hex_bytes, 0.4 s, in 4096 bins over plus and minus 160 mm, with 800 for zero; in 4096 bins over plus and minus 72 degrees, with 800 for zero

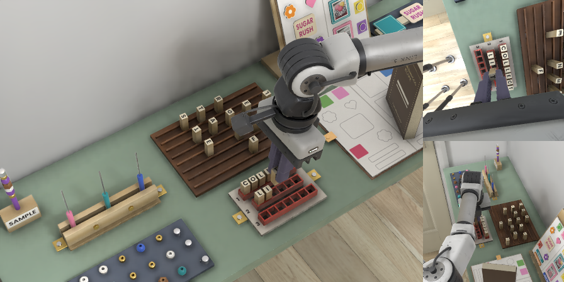R 89 937 662, -12 99 -8, -54 0 84, 11. Camera 1769, -2 79 61, 100 2 0

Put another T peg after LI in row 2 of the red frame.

7E78028BD7FF80D7F2F08
